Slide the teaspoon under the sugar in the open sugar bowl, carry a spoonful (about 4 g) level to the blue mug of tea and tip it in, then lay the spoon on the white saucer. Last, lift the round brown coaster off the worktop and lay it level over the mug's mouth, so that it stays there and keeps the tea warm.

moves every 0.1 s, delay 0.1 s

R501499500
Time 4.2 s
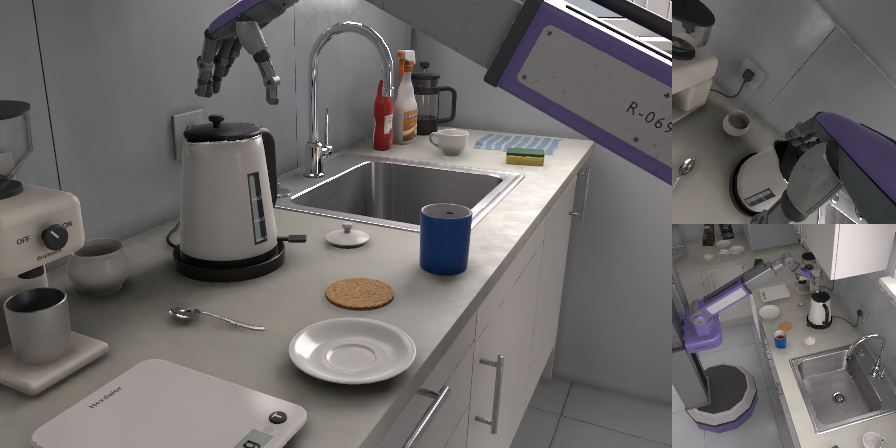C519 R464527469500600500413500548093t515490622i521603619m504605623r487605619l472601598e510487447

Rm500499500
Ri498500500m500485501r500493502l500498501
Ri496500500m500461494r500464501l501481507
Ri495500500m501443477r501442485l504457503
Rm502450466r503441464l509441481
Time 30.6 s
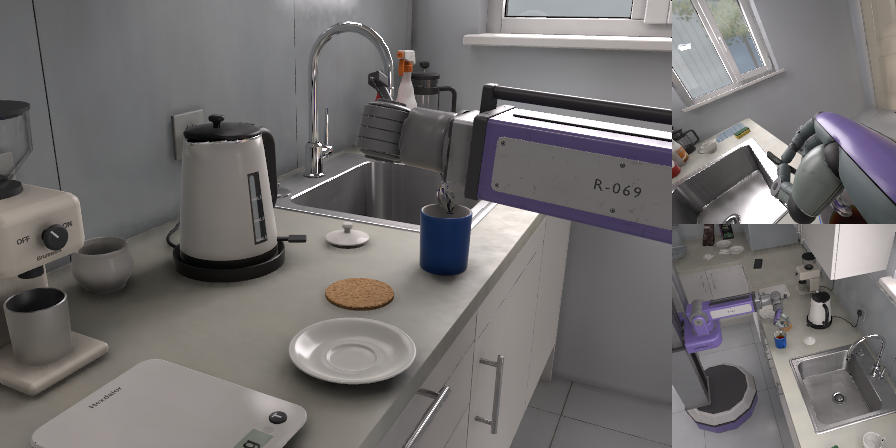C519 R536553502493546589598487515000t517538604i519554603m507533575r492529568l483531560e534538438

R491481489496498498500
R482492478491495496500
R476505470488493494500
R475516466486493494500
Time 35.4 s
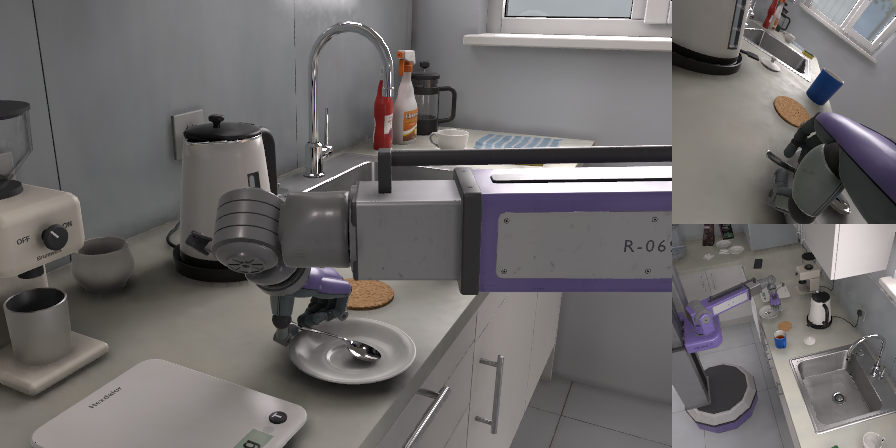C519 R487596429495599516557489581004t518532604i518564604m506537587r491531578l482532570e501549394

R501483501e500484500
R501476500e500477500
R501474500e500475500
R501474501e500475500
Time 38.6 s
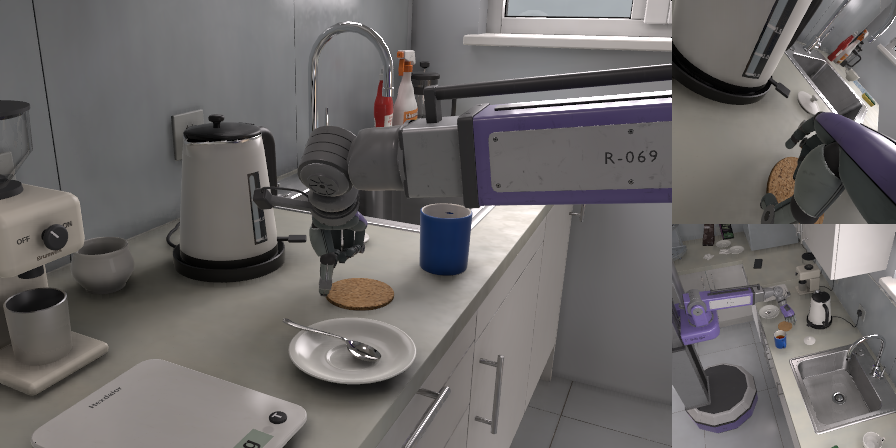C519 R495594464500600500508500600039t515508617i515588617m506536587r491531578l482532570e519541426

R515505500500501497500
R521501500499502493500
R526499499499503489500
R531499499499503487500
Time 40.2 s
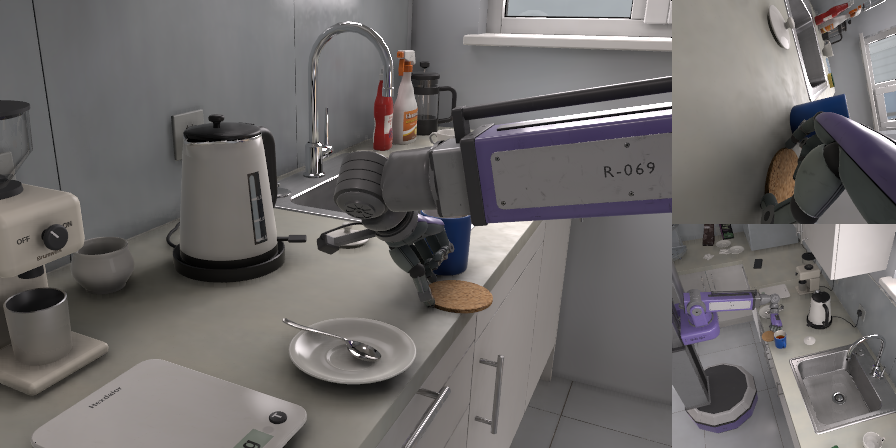C519 R533597462548587490520500598039t515508617i515588617m506536587r491531578l482532570e528546428

R502500500500500499500
hold
hold
hold
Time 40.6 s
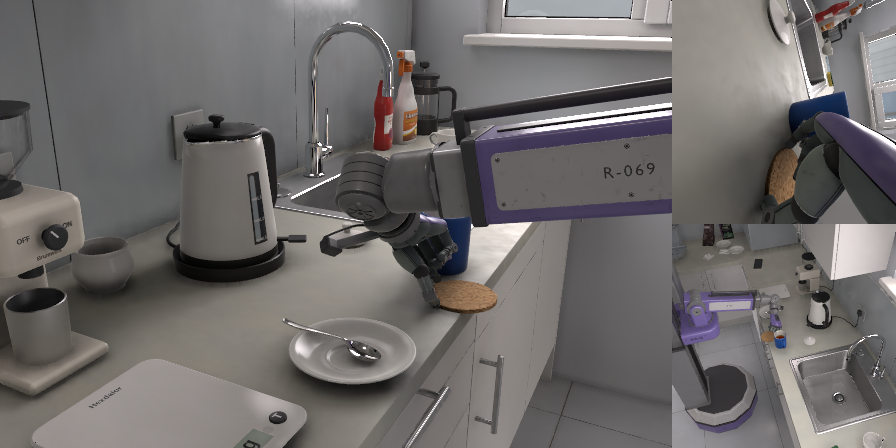C519 R534597462549586490520500598040t515507617i515588617m506536587r491531578l482532570e528546428

hold
hold
R500500501
hold
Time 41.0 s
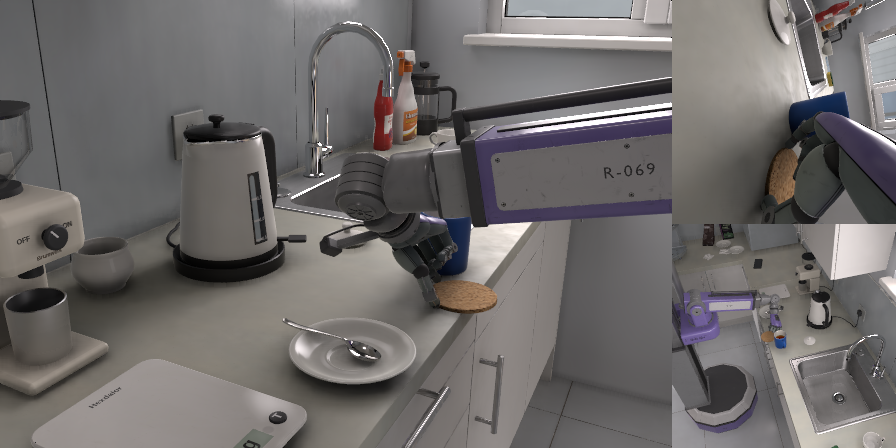C519 R534597462549586490520500598040t515507617i515588617m506536587r491531578l482532570e528546428

Rt501501500
hold
hold
R498488500t501504494i500496495
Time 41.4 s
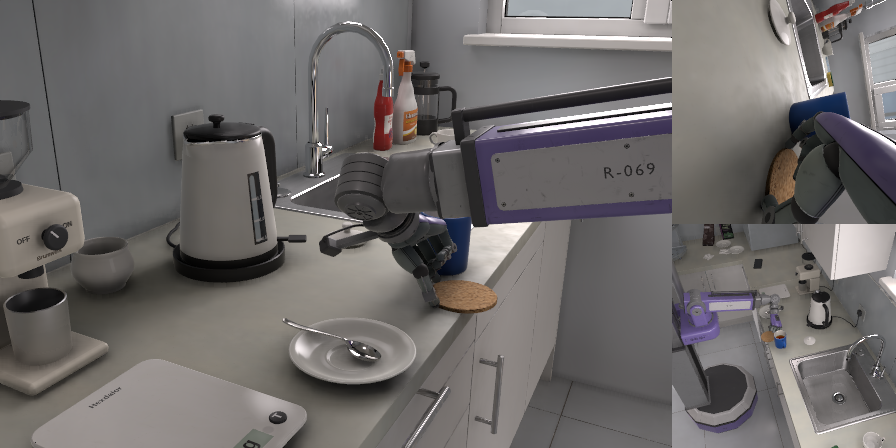C519 R533597462549586490520500598040t514508617i515588617m506536587r491531578l482532570e528546428

R497475501498502502500t501508491i500493490
R500467501494506505500t501510491i501491489
R504465500491509508500t501510493i501490493
R505464500489511509500t502510496i502490497
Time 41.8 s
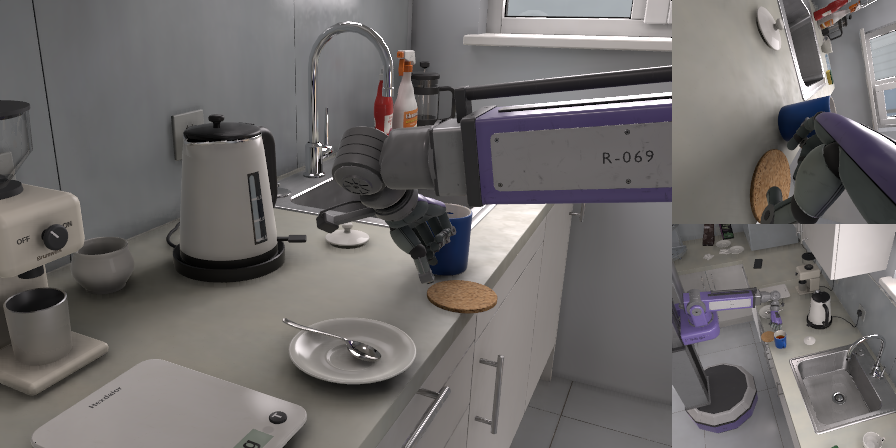C519 R532588462546588485524505597028t516515608i516580608m506536587r491531578l482532570e528538430

R505466499488510510500t501510498i501491499
R505468499487510511500t501504499
R506468499487509511500i500495499
R508470501487509511500i500496500
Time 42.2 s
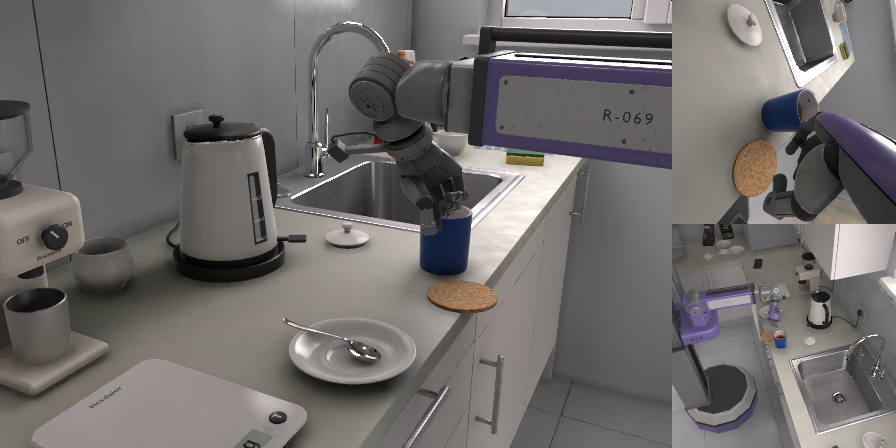C519 R534572460526589461537528589011t517526604i517569605m506536587r491531578l482532570e536518441

R512473504486509511500t500502500
R517481508486508510500t500503500
R523488513486509509500t500501500i501497499
R531501519486510508500t501506497i502492496m500499497r500499497l501500498
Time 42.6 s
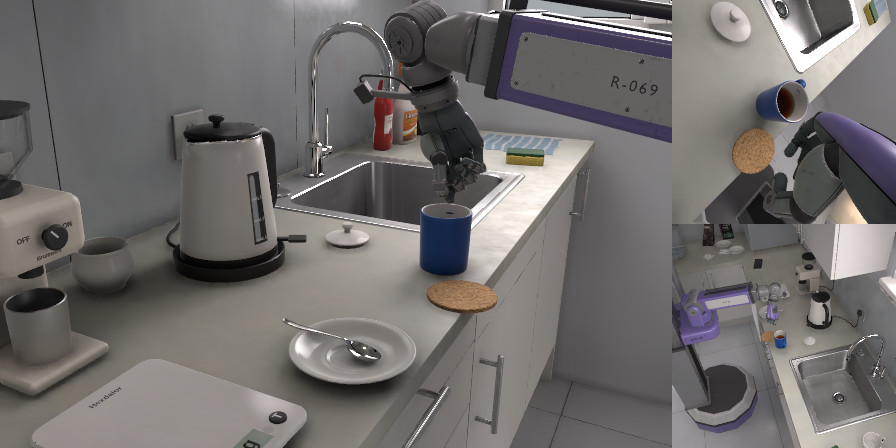C519 R538563461508583445540548578008t517528604i518566605m506536587r491531578l482532570e544510449

R538513523486511507500t500502500i500500499m500501500r499500500l501500501
R540523522486511506500i499503501m500500501r500500501
R538529517487510506500
R534533509487509507500l500501501
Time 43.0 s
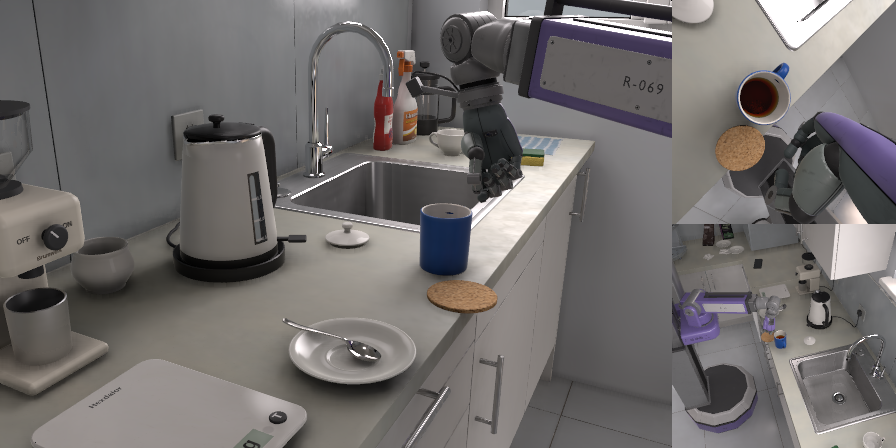C519 R553568470487567427545570556005t517531604i518564604m506536587r491531578l482532570e566518470

R527533501486508508500
R519532494486508510500
R514531490487507511500
R509528486488507511500
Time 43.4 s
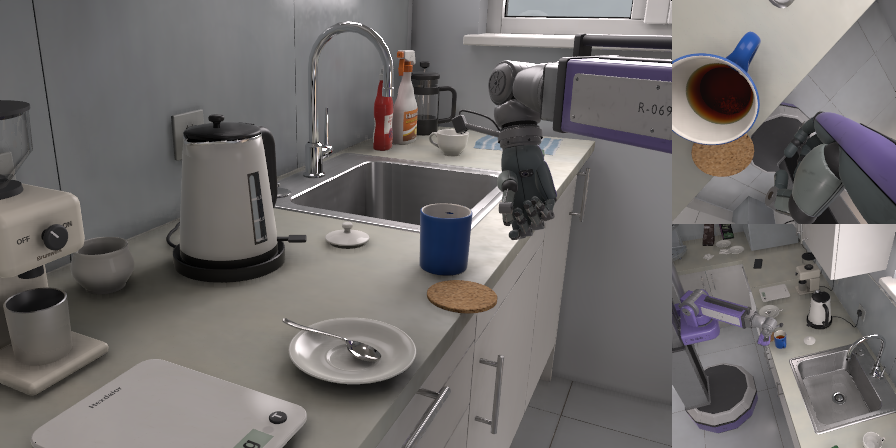C519 R563582469469548418540585534005t517530604i518565605m506536587r492531579l482532571e581533476

R505525484488507511500
R502523483488508512500
R500522483488508512500
R498518484489508512500
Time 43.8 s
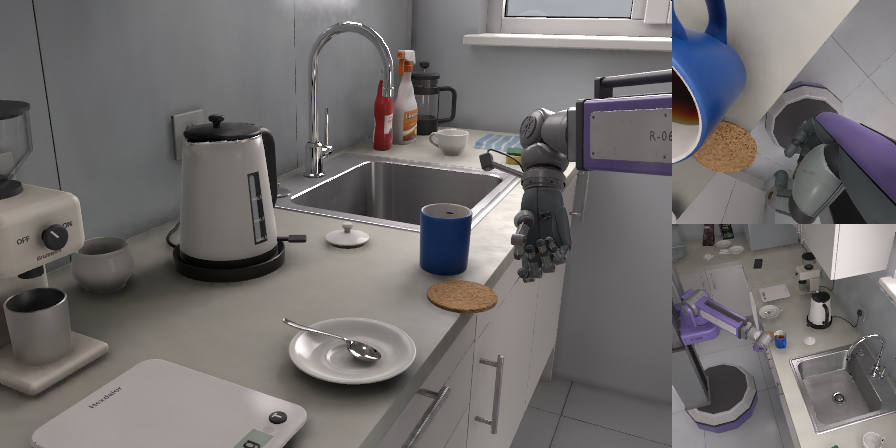C519 R564592462453525415526596514005t517530604i518565605m506536587r492531579l482532571e591548475

R495515486490508511500
R491513488492507510500
R487510491494506508500
R484505496496504504500
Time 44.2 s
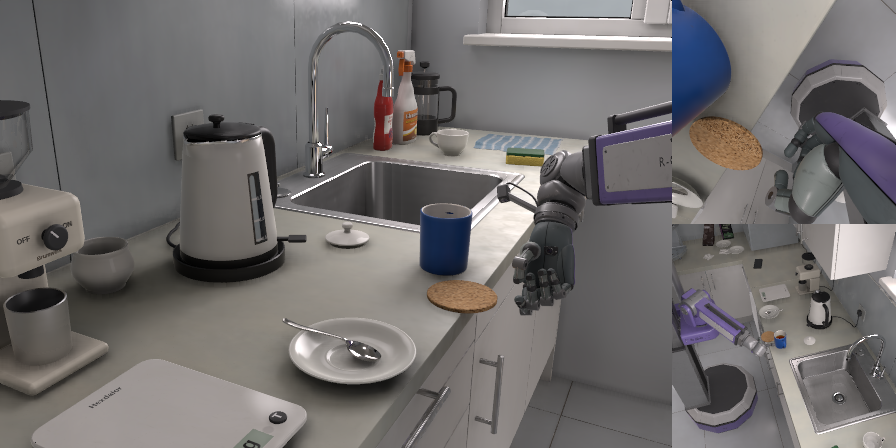C519 R561597457442505419511599498005t517530604i518565605m506536587r492531579l482532571e595559472

R483502499
R484500501500501500500
R487500501
R493500500
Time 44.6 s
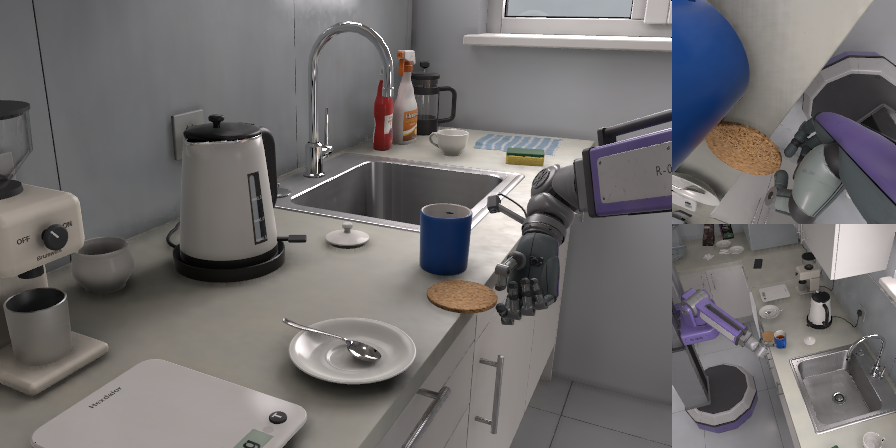C519 R555598456439501420508600495005t517530604i518565605m506536587r492531579l482532571e591560473

hold
R500499500
hold
Rt500502500i500498500
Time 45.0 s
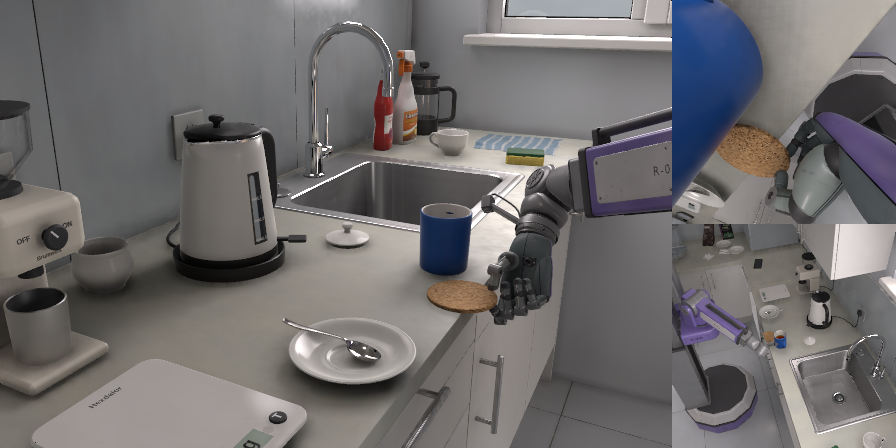C519 R553598457439502421508600496005t517530604i518565605m506536587r492531579l482532571e590560473

Rt500505500i501495499
hold
Ri501495499
Rt500502500i500495499
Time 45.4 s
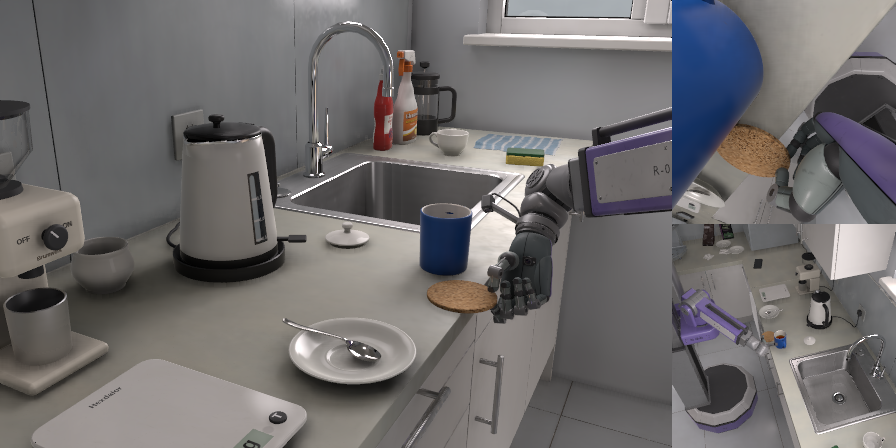C519 R553598457439502421508600496000t517534604i519561604m506536587r492531579l482532571e590560473

Ri500496499
Rt500502500i500496499
Rt500503500i501496499
Rt500504500
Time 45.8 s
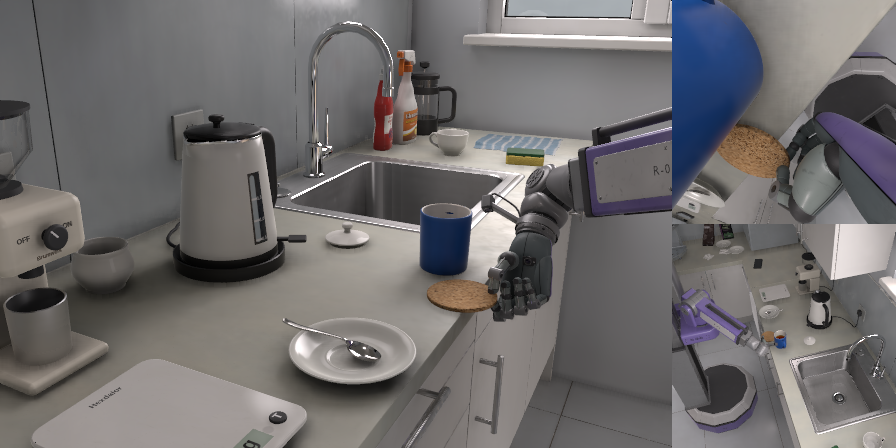C519 R553598457439502421508600496000t517537604i519556603m506536587r492531579l482532571e590560473

Rt500501498i500499499m500500499r500500499
Rt501503497i501497498m500499497r500499497l501499498
Rt501505496i501494496m500498496r500499496l502499496
Ri501495497m500498496r500499496
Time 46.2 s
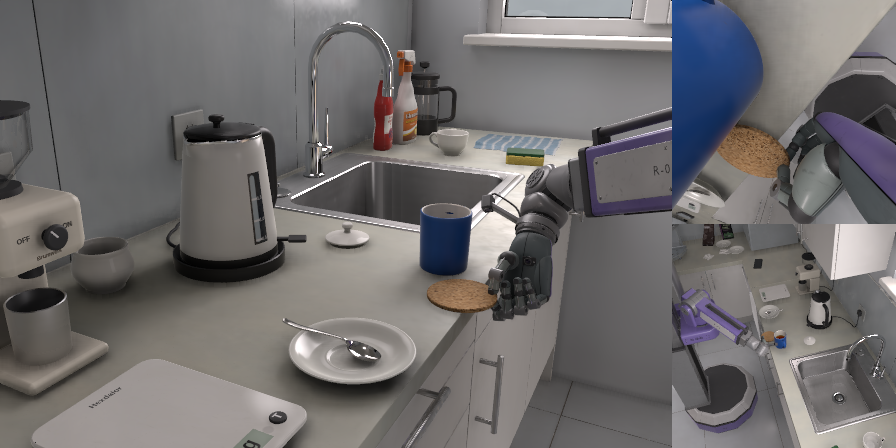C519 R553598457439502421508600496000t517538604i520555603m506536586r492531578l482532570e590560473

Rt501506497i501494497m500498496r500499496l502499496
Rm500498496r500499496l501499496
Rm501499496r500499496l501499496
Rm501499496r500499496l501500496
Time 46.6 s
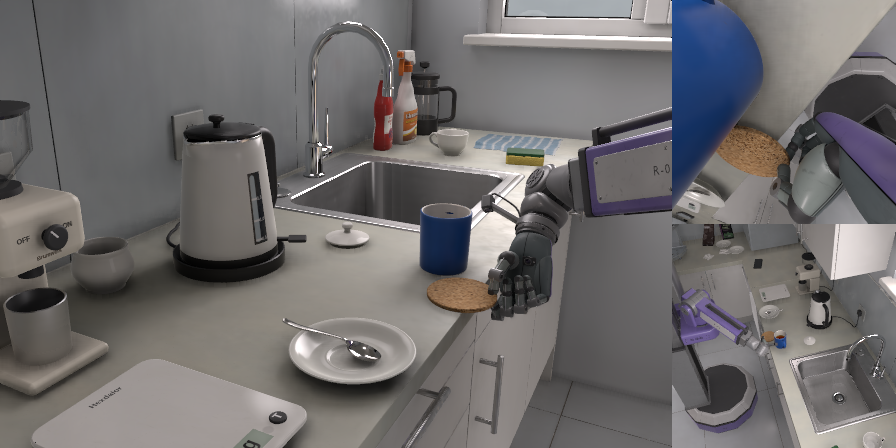C519 R553598457439502421508600496000t518538604i520554603m506533581r492530573l483531564e590560473

R500498500m500499496r500499496l501500496
R499491500500500501500m500499496r500499496
R499481501500499503500i500494496m500499496r500499496l500500498
R497471503501499506500
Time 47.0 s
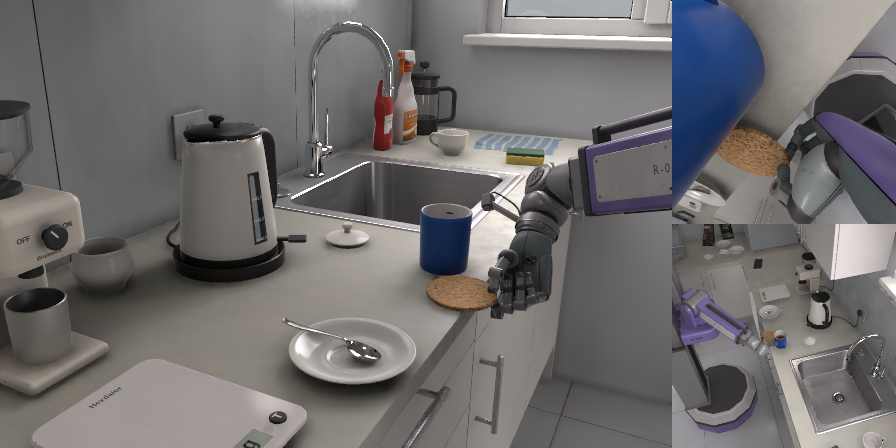C519 R552596457439501421507600496000t518538604i520554603m507532575r492528568l484530559e590557473

R495463506502498509500m500500497r500500497l500501499
R494456508502498512500
R495454511501500513500
R497463515498505507500m500501498r500500497
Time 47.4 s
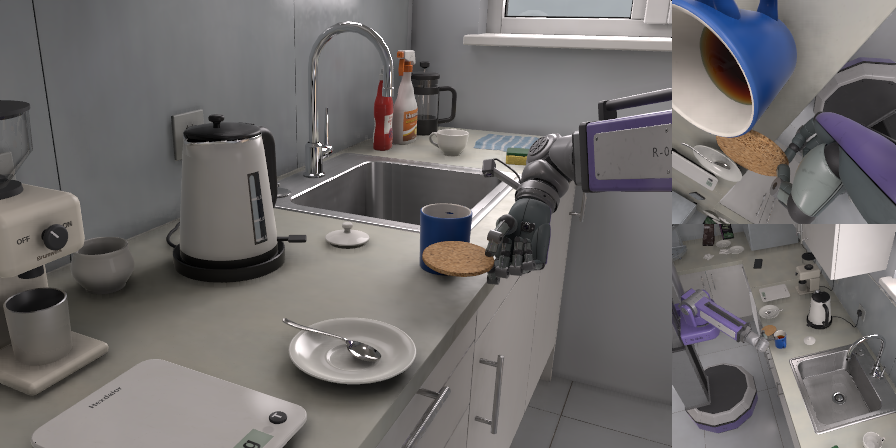C519 R550579459442496419494600499000t518538604i520554603m507532572r492528566l483531557e591546475

R499473519495510500500
R501485520493513495500
R503494519494514492500
R505497521496514492500
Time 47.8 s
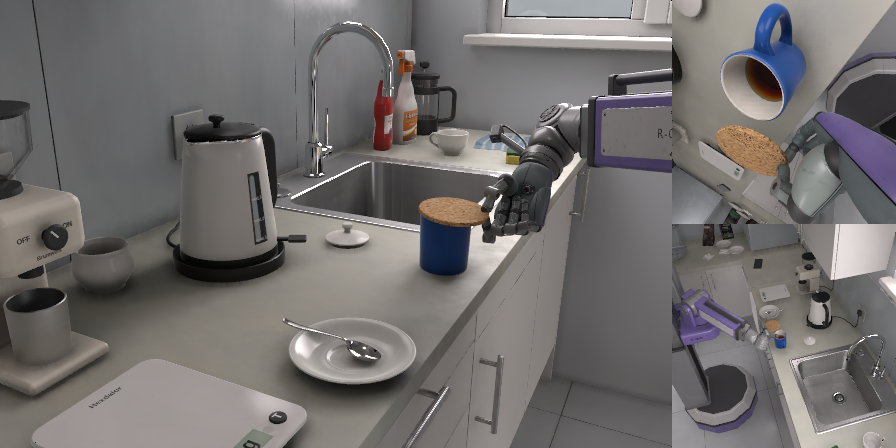C519 R550570466432492427494600494000t518538604i520554603m507532570r492528564l483531557e594542478

R505497522498514492500
R505498521500512494500
R503499519502510495500
R499502515502507497500
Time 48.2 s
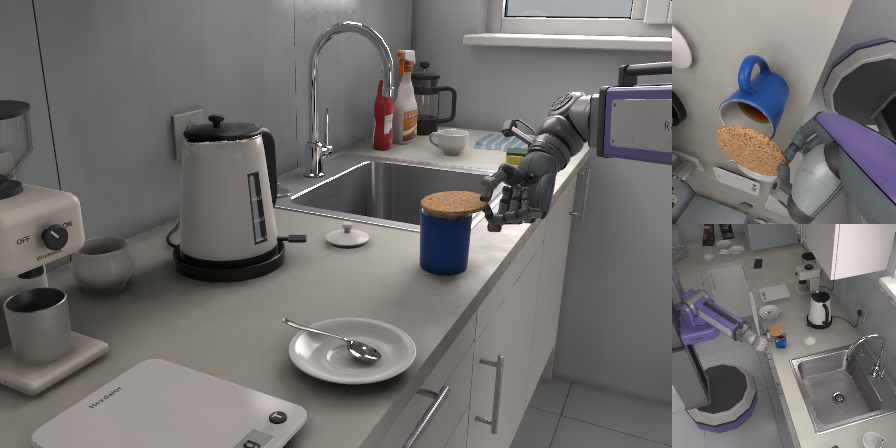C519 R551569476419498442504600491000t518538604i520554603m507532570r492528564l483531557e598538480

R496505510501504498500
R496504505
hold
hold
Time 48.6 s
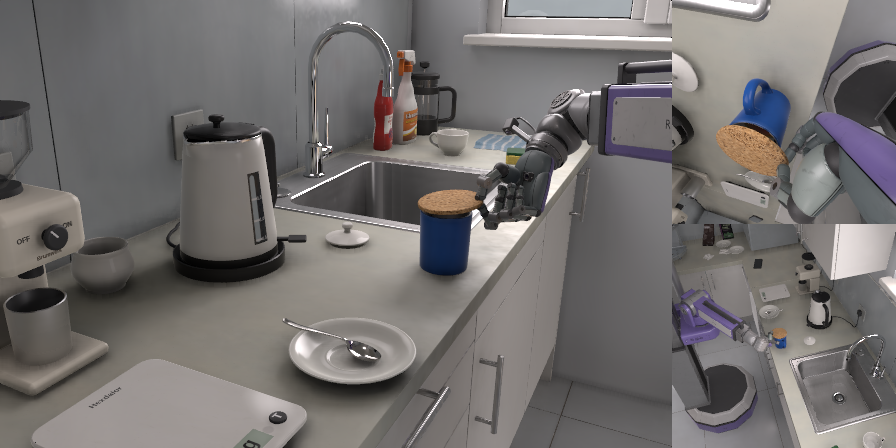C519 R550570481415502447507599492000t518538604i520554603m507532570r492528564l483531557e597538482

hold
hold
hold
hold
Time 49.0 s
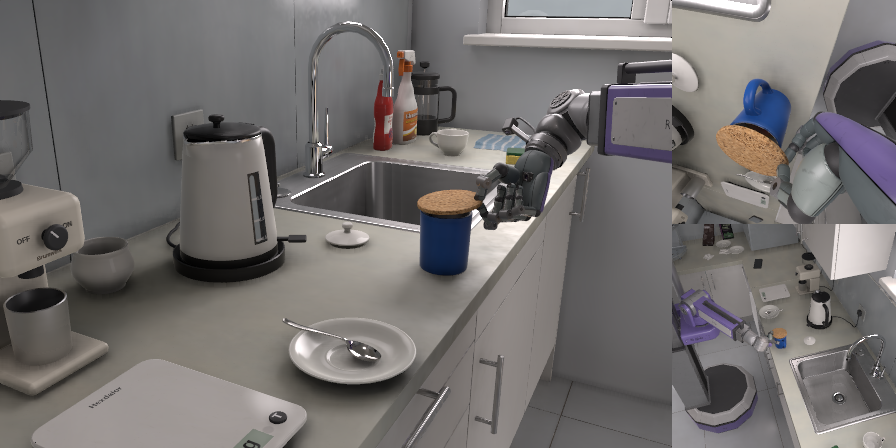C519 R550570481415502447507600492000t518538604i520554603m507532570r492528564l483531557e597538482

R500499499
hold
hold
hold
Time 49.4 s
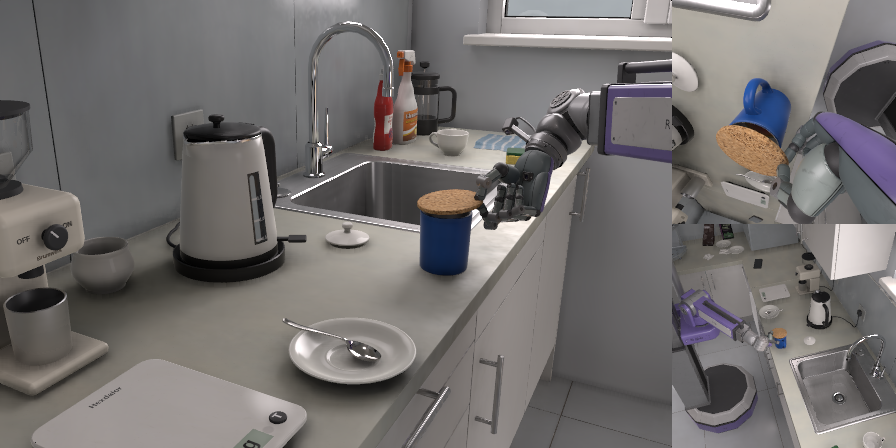C519 R550570481415502447507600492000t518538604i520554603m507532570r492528564l483531557e597538482

R500506501499500507500
R501511501497500512500
R501510501498501509500
R501506500
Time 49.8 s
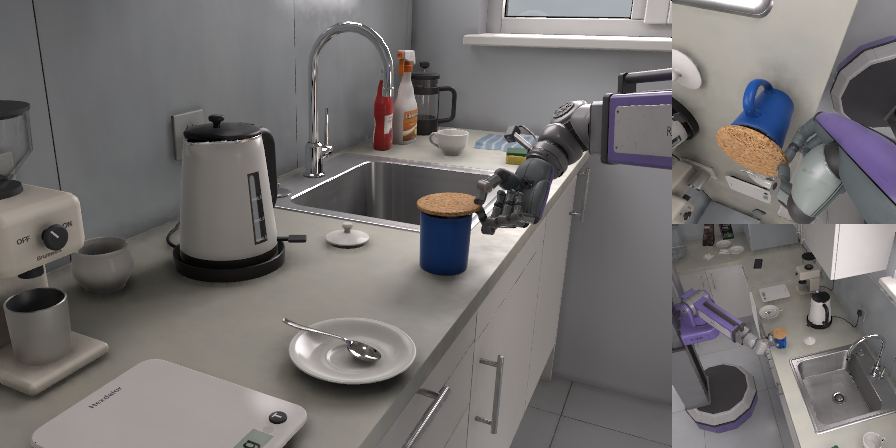C519 R550573481415491448496599490000t518538604i520554603m507532570r492528564l483531557e600545483

R500504500500500501500
hold
R500501500
hold
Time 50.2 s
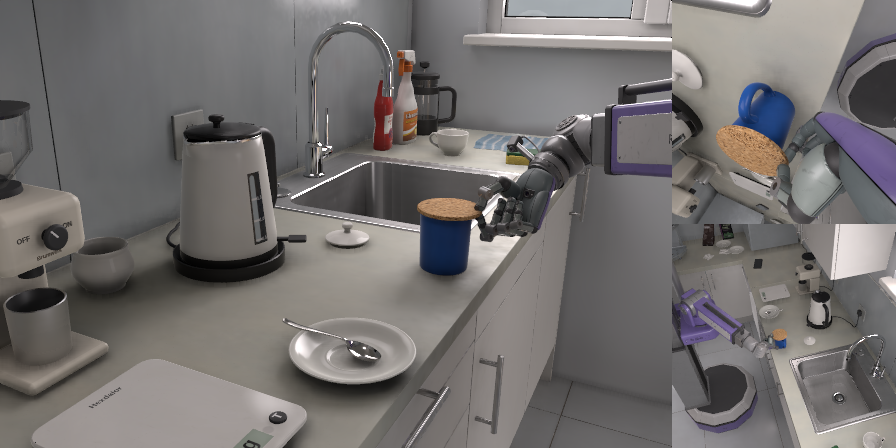C519 R550574481415490448494599490000t518538604i520554603m507532570r492528564l483531557e600546483

hold
hold
Rt500503498i500497498r500500499l501500500
Rt501500500i499500500r500500501l500500501
Rt500499500i500501500r499500500l500500501
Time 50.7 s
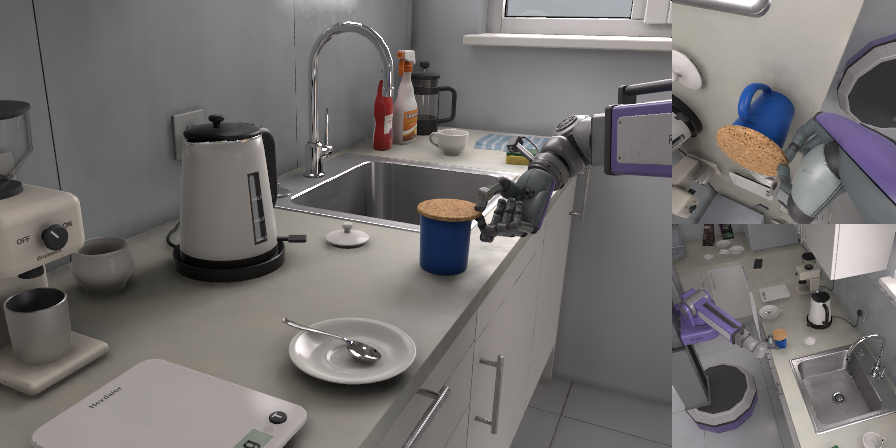C519 R551575481415490448494599490000t518538604i519555603m507532570r492528565l483531557e600546483

Rr500500499l500500501
Rt500499500r500500499l500500499
Rt500498500i500501500
Rt500494499i499505501m500500501r500500501l500500501
Rt499493501i498509502m500500503r500501506l500499505
Rt500496500i499506502m500502511l500500509
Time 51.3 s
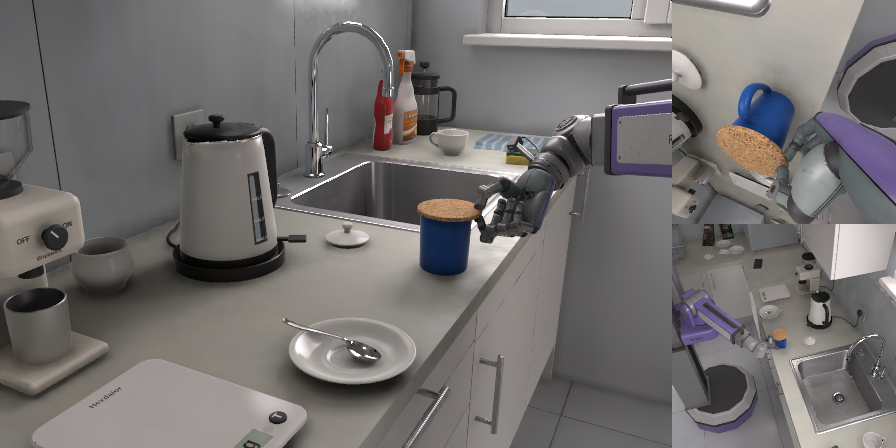C519 R551575481415490448494599490000t518533604i519559604m507532570r492528566l483531557e600546483

Rt500501500m500501507r499502509l500501510
Rm499503510r499502506
Rm499502507r499502505l500501505
Rm499502507
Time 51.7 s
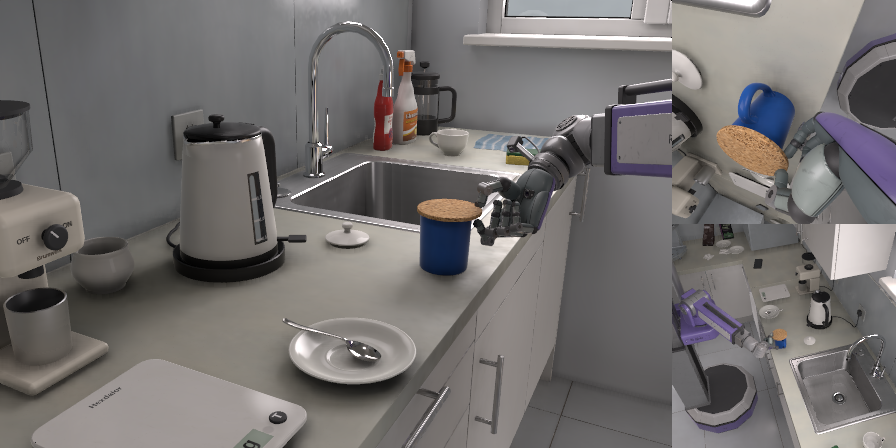C519 R551575481415490448494599490002t518532604i518564605m507534580r492530575l482531567e600546483

Ri500499499m500501503l500501502
Rm500501502r500500501l500501502
R504499500
R511499500
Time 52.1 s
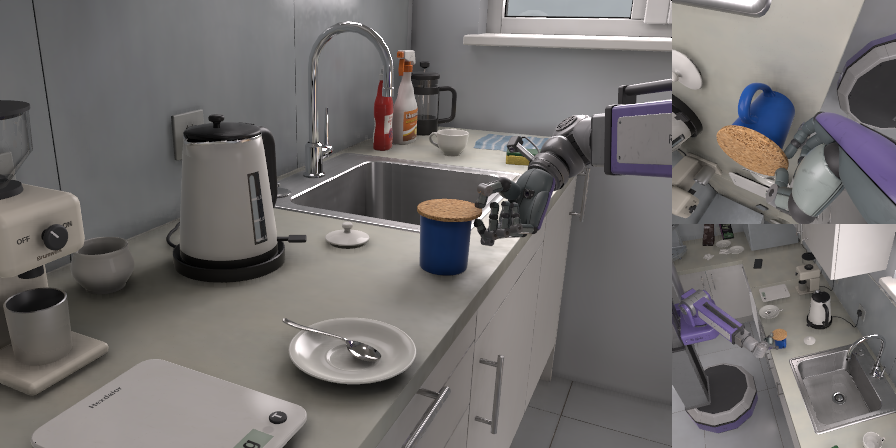C519 R551574481415490448494599490002t518533604i518563604m506536586r491531578l482532570e601546483

R517500504
R521500510
R524500517
R525500523
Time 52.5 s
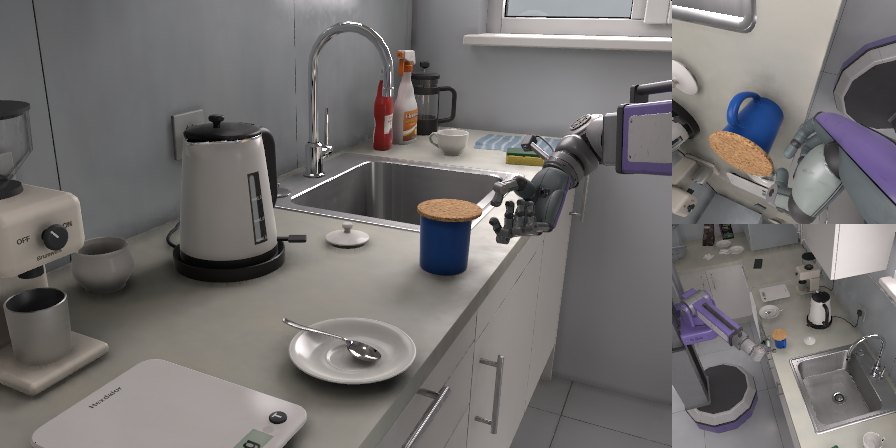C519 R560575485415490448494599490002t518533604i518563604m506536586r491531579l482532570e607547486

R523499524
R519499522
R515499518
R511500513
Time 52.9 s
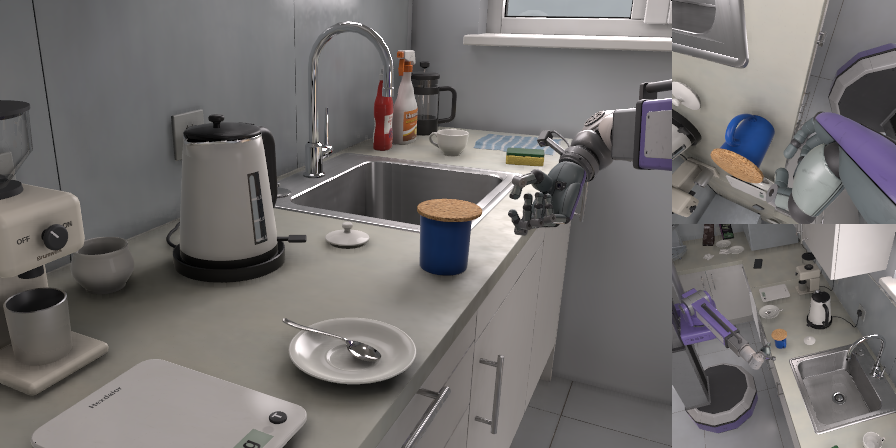C519 R568574495415490448494599490002t518533604i518563604m506536586r491531579l482532570e614547496

R506500508
R502500503
hold
hold
